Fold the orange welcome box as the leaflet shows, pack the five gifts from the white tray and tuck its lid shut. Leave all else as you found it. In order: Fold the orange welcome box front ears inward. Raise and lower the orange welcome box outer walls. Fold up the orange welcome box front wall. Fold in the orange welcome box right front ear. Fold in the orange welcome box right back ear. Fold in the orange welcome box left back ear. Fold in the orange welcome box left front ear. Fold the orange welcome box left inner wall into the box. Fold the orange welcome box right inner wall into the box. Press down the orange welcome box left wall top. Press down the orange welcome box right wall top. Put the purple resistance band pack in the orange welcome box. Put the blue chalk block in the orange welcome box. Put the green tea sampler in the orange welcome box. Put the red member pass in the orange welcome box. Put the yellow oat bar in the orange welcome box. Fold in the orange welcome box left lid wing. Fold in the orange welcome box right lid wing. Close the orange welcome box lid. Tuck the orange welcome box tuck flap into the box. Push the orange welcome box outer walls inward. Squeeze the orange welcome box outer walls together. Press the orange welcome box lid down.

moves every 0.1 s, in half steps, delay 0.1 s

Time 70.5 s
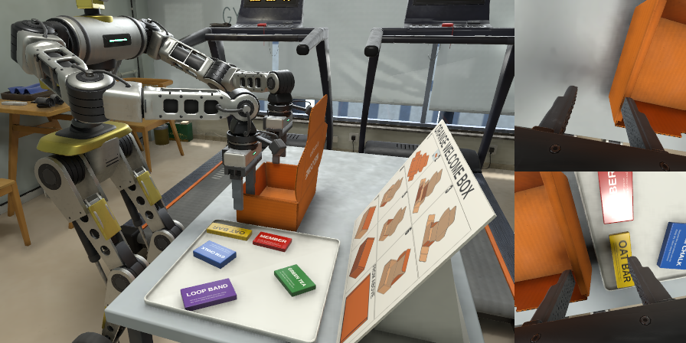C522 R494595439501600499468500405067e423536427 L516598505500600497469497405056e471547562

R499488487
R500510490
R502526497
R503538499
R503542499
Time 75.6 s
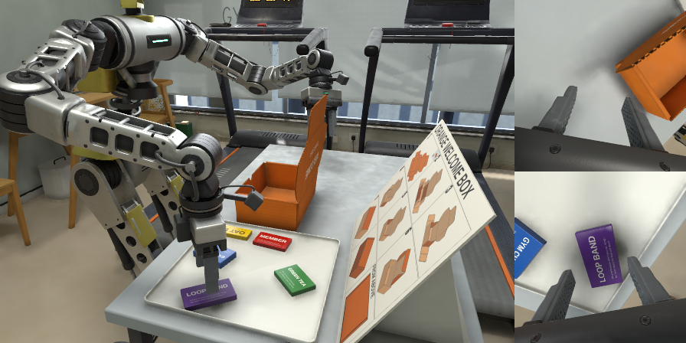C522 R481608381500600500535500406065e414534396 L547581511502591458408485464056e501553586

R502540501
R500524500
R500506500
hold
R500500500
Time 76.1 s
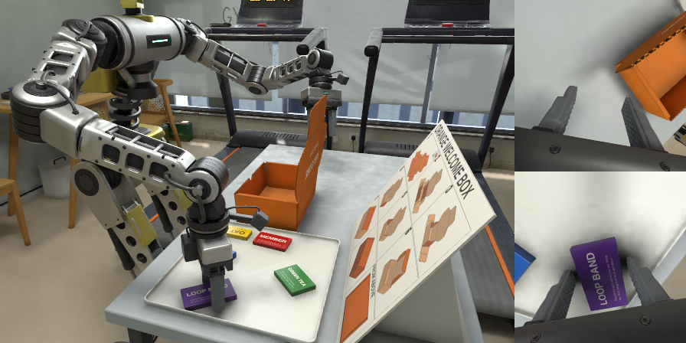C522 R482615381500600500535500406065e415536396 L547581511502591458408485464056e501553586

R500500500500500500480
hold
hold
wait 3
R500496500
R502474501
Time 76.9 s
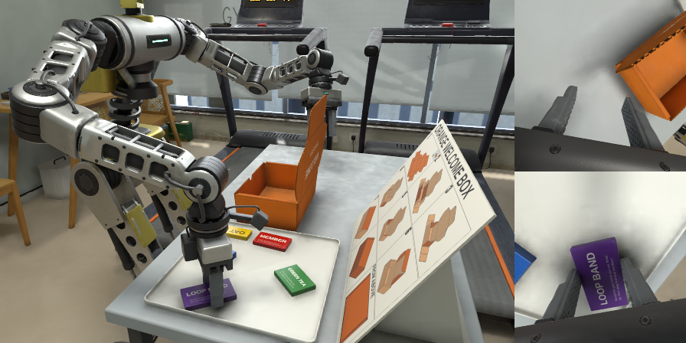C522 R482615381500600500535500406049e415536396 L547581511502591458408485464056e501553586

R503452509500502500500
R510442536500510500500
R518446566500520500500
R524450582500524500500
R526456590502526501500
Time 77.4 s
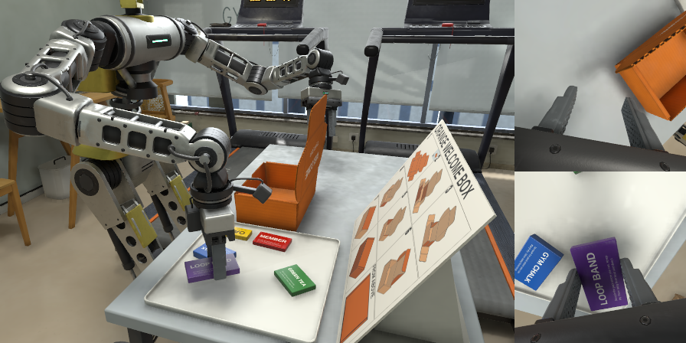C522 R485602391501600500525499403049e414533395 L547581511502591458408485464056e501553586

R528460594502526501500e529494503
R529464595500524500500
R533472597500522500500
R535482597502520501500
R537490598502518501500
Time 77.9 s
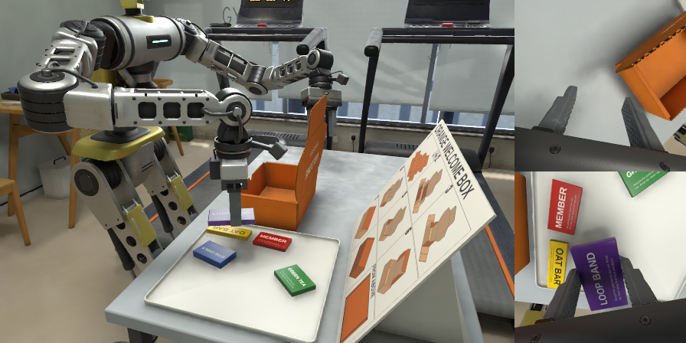C522 R493592417500600500503500400049e425534398 L547581511502591458408485464056e501553586

R537494598500516500500
R537496598501516498500
R540496598501516498500e566510538
R540496598500516500500
R537498598500516500500
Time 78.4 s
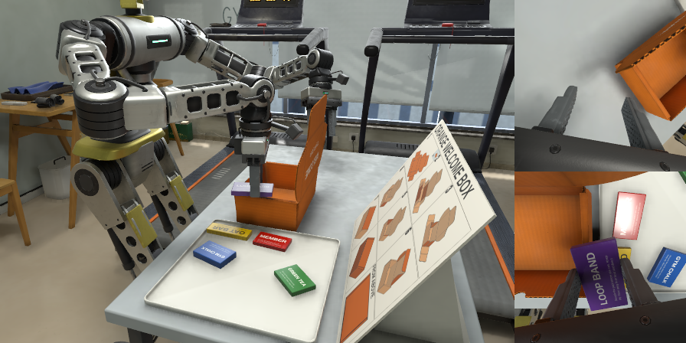C522 R503591444500600500487500401049e443538408 L547581511502591458408485464056e501553586

R537498598500516500500
R538496596501514498500
R540498598501514498500
R538506594500514500500
R528536575500512500500e539514560
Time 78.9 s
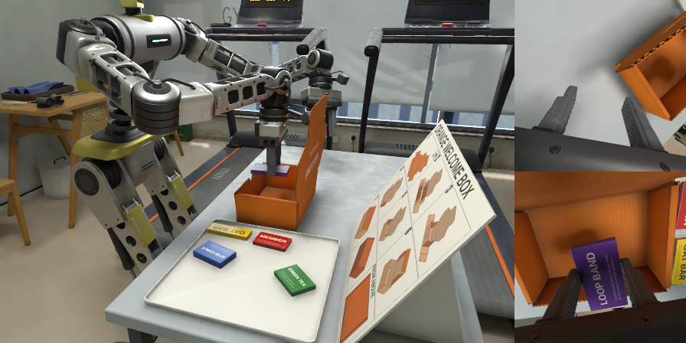C522 R513591471500600500473500404049e460541426 L547581511502591458408485464056e501553586

R519568550501508498500e518526544
R509592523501504498500e503538531
R503596507e492538519
R500576500
R498548499
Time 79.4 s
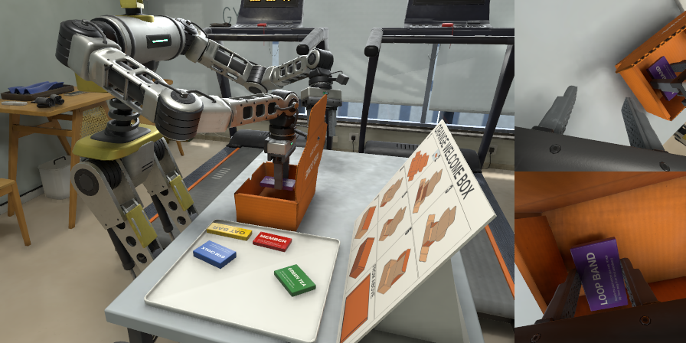C522 R517611480500600500468500405049e462549435 L547581511502591458408485464056e501553586

R498524499
hold
hold
R498500499500500500517
hold
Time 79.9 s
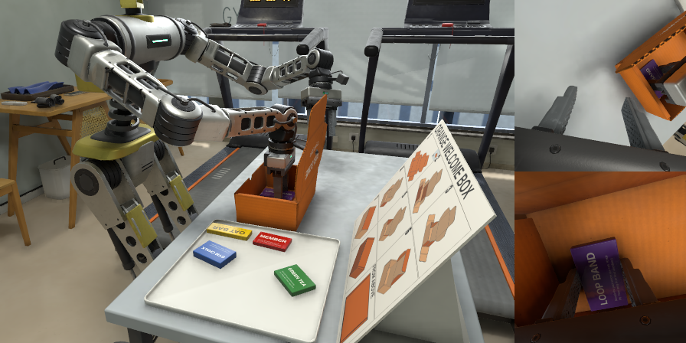C522 R517615480500600500468500405050e461550435 L547581511502591458408485464056e501553586

hold
hold
R501494498
R501458498
R500418500
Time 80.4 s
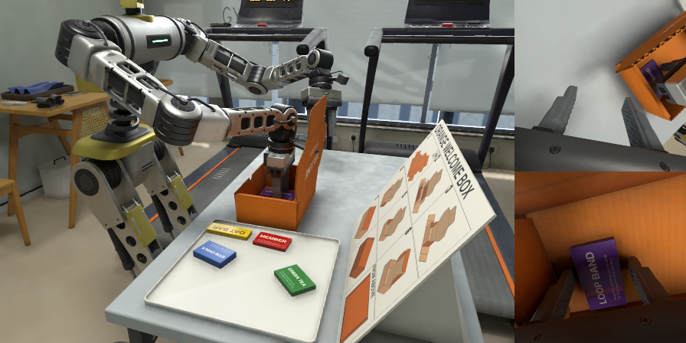C522 R516612480500600500468500405066e461549434 L547581511502591458408485464056e501553586

R498400499
R492406490500502500500
R474434463499504502500
R454464437499506502500e462482435
R445488421500508500500
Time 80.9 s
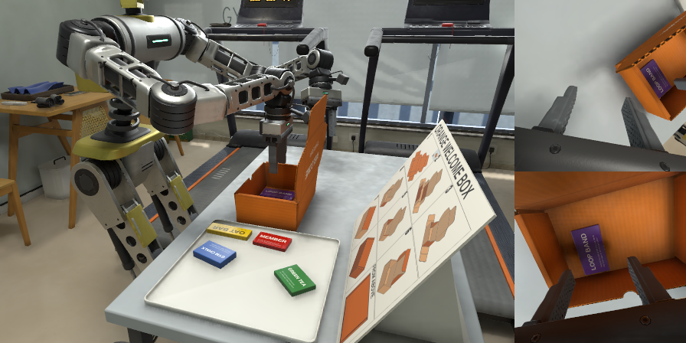C522 R511591473500600500466500406066e458541424 L547581511502591458408485464056e501553586

R443500417502510501500
R440504418501510503500
R440502418499508502500
R442502419500508500500
R442504419500510500500
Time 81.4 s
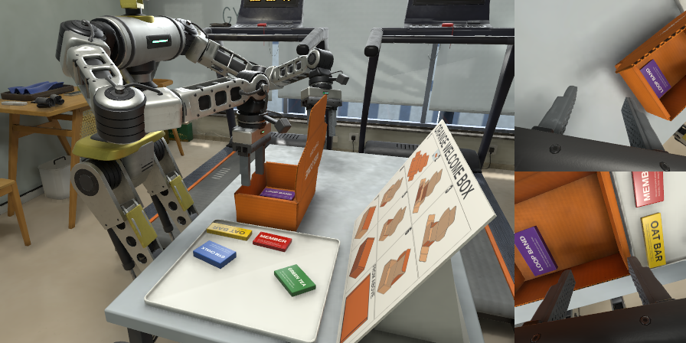C522 R495591450501600500458500409066e438540406 L547581511502591458408485464056e501553586

R442504419499510502500
R442504419499508502500e416470460
R443506417500508500500
R446512417502512501500
R453528420502516501500
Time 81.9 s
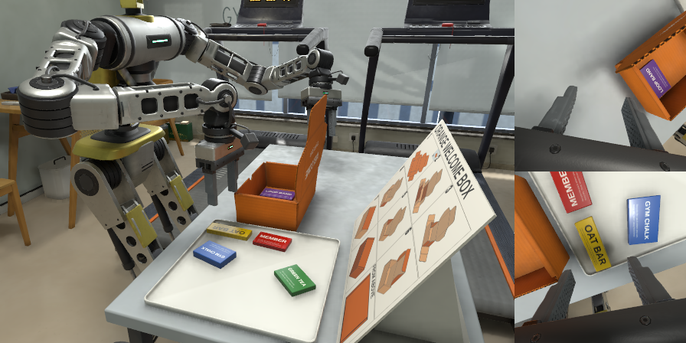C522 R480593427500600500449500414066e415533396 L547581511502591458408485464056e501553586

R465538427500520500500
R480528455
R494510484
hold
R500500500
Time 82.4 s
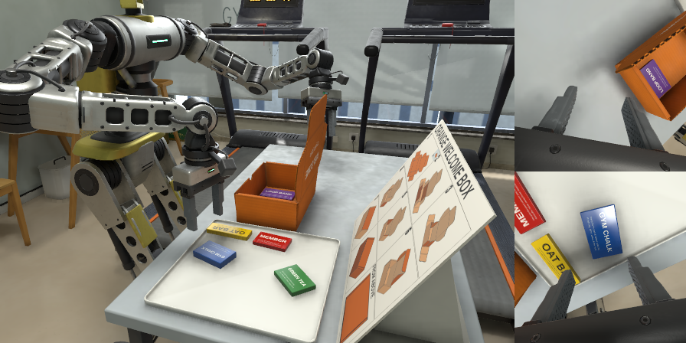C522 R475598417500600500442501418066e407532394 L547581511502591458408485464056e501553586

R502504497499502502503
R519524479
R533548462500500500495
R528556466
R517552478
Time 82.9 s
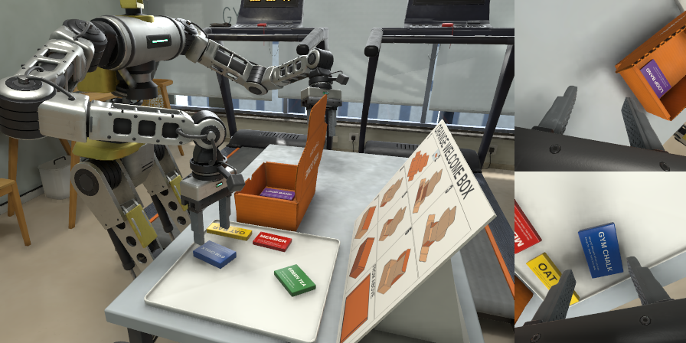C522 R480607411500600500441500419064e411536396 L547581511502591458408485464056e501553586

R508546491
R504538498
R500522500
hold
R500500500
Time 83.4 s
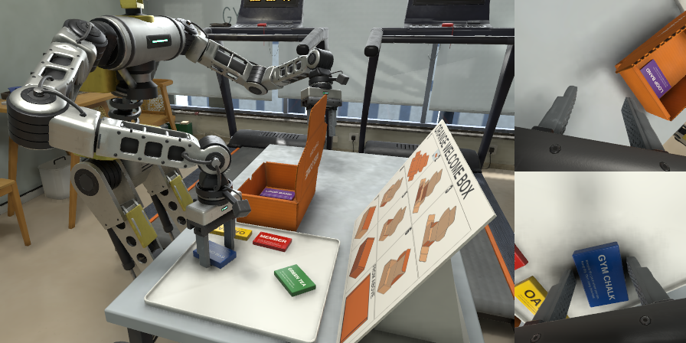C522 R481615410500600500442500419064e413539397 L547581511502591458408485464056e501553586

hold
R500500500500500500480
hold
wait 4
R500496500
R502472501500498500500
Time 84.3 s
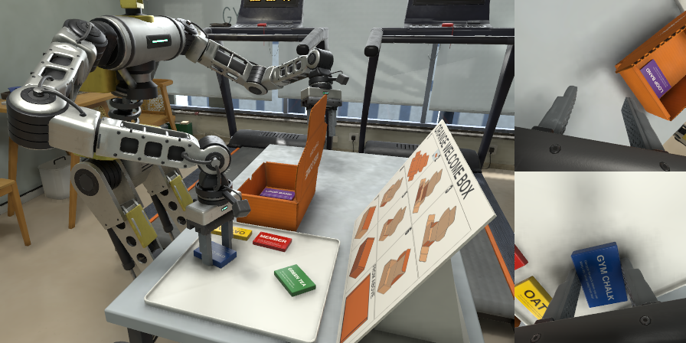C522 R481615410500600500442500419049e413539397 L547581511502591458408485464056e501553586

R502446504
R506424519500490500500
R512416535500484500500
R526426557500480500500e533484501
R540444576500480500500
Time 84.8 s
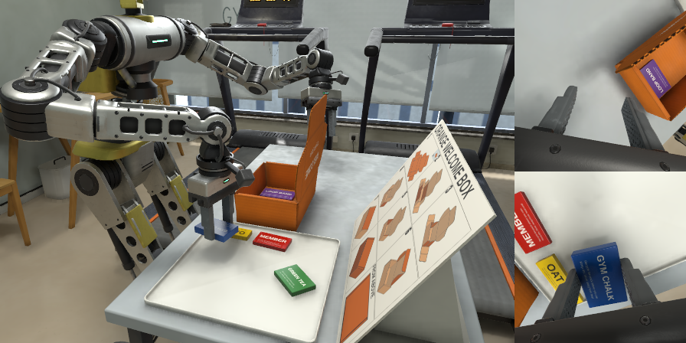C522 R483598415501600500449500414049e415534396 L547581511502591458408485464056e501553586

R551466585499484502500
R556484589500488500500
R559492591500490500500
R558496593500490500500
R558496593501490498500
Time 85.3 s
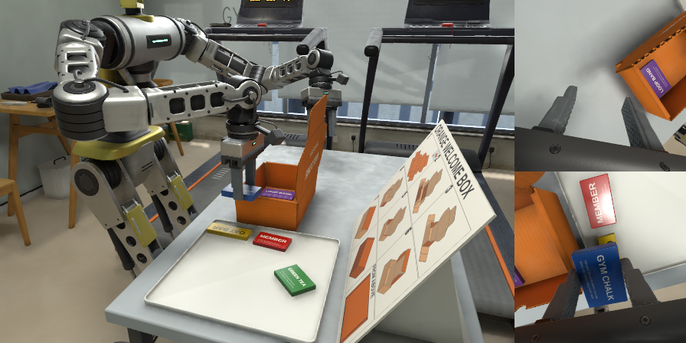C522 R497591439500600500461500408049e437539405 L547581511502591458408485464056e501553586

R556502589501490498500
R547530573500492500500e560514551
R533564551500494500500e538524543
R518590527e514532529
R505598506e496540519
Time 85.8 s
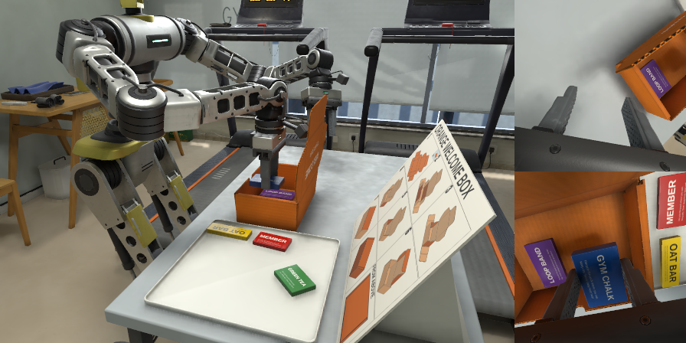C522 R509600459500600500468500405049e451544418 L547581511502591458408485464056e501553586

R499580497e491534513
R498552499e494522508
R500524500e498508503
hold
hold
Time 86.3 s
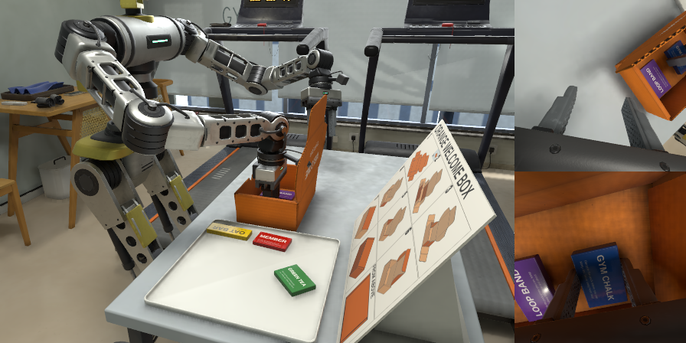C522 R510615459500600500468500405049e450549420 L547581511502591458408485464056e501553586

hold
R498502499500500500517
hold
R500500500
hold
R500492500
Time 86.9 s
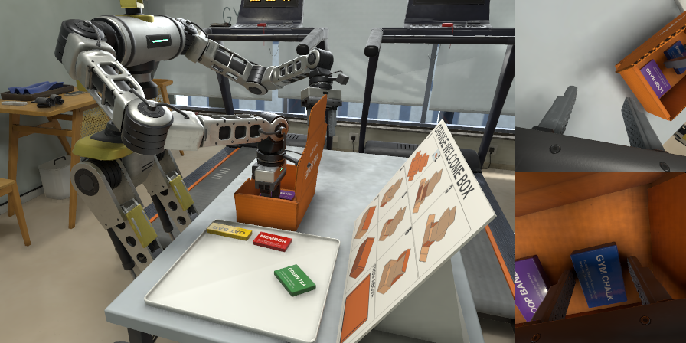C522 R509615459500600500468500405066e450549420 L547581511502591458408485464056e501553586

R500458500
R500420500
R499400497
R495406487500504500500
R482434459500516500500
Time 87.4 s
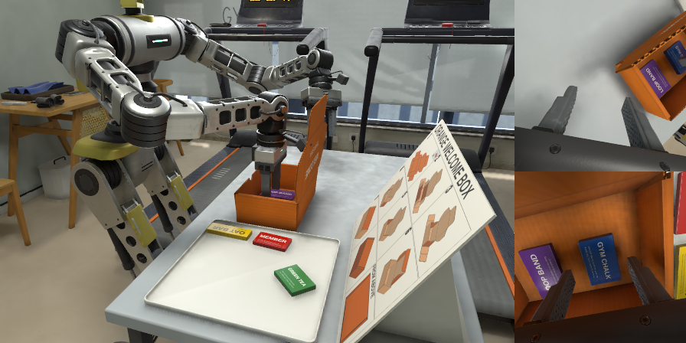C522 R509598458501600500468500405066e450542415 L547581511502591458408485464056e501553586

R471464429502526501500
R463488412501532503500e443482452
R461500408499534502500
R463504409500534500500
R463504409500532500500
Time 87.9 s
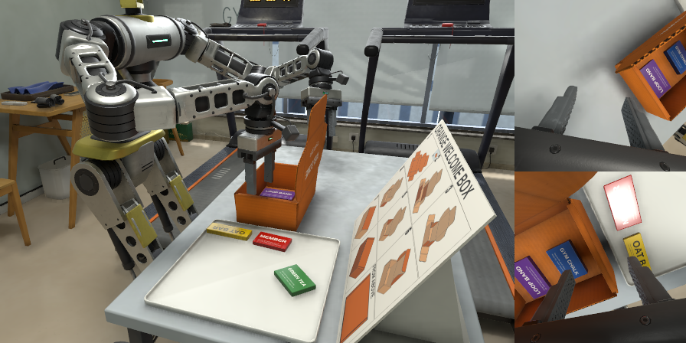C522 R501591438500600500444500417066e435538403 L547581511502591458408485464056e501553586

R467504407500534500500
R476506408500534500500
R495510412499534502500
R522512418500534500500
R550518430500532500500
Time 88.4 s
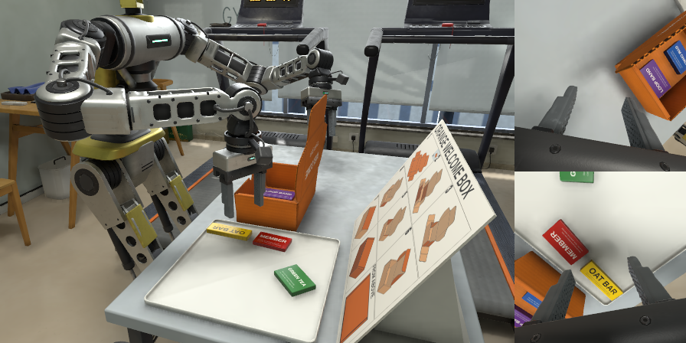C522 R496593413500600500420500439066e426536399 L547581511502591458408485464056e501553586

R571520442500530500500
R584520451498526499500e583502538
R583520460498524499500e588496545
R553512476497514501500
hold
